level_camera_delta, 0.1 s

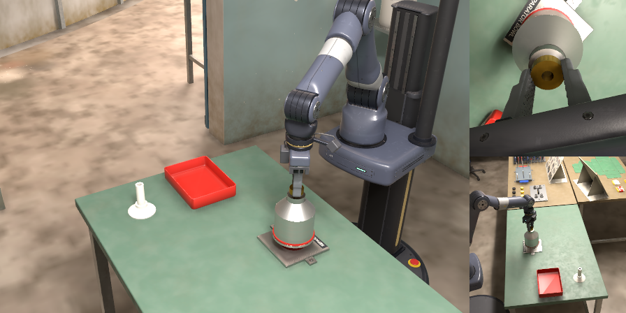R 158 806 1185, 0 100 0, -6 0 -100, 33. Camera 990, 0 52 86, 100 0 0

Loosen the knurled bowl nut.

R500499501500441501467
